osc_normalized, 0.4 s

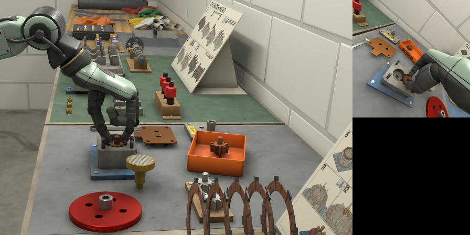R 504 174 75, 6 4 -100, 89 45 7, 8, tips 19 37 149, 21 76 150, 8 52 90, -14 48 79. Camera 911 -761 452, -27 91 -31, 95 30 5

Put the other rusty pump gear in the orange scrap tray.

[0.000, 0.000, 0.000, 0.000, 0.000, 0.000, 1.00, 0.000, 0.031, -0.001, 0.004, -0.049, 0.001, 0.000, 0.000, 0.000, 0.000, 0.000, 0.000]
